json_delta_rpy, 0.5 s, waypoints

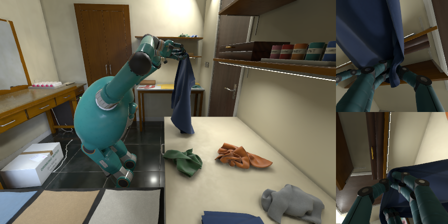R 509 -52 1346, 93 24 -28, -25 -15 -96, 0, tips 0 -3 145, 12 8 145, -12 3 146. L 497 72 1346, 95 -29 -9, 30 85 44, 0, tips 0 12 145, 12 -1 147, -12 -2 146. Base. Camera 395 -1047 1347, 1 93 -36, 100 -1 1

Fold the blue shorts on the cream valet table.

{"right": {"position": {"x": 2.3, "y": -2.3, "z": -0.9}, "rotation": {"roll": 0.0, "pitch": 0.1, "yaw": 0.0}, "thumb": {"thumb_x": 0.0, "thumb_y": 27.4, "thumb_z": -18.7}, "index": {"index_x": 0.0, "index_y": -17.9, "index_z": -9.6}, "middle": {"middle_x": 0.0, "middle_y": -23.0, "middle_z": -13.1}}, "left": {"position": {"x": 1.8, "y": -1.6, "z": -0.8}, "rotation": {"roll": 0.1, "pitch": 0.1, "yaw": 0.0}, "thumb": {"thumb_x": 0.0, "thumb_y": -28.8, "thumb_z": -16.9}, "index": {"index_x": 0.0, "index_y": 23.1, "index_z": -13.8}, "middle": {"middle_x": 0.0, "middle_y": 20.6, "middle_z": -11.9}}, "base": {"forward": -3.7, "left": 0.7, "turn_left": 0.8}}
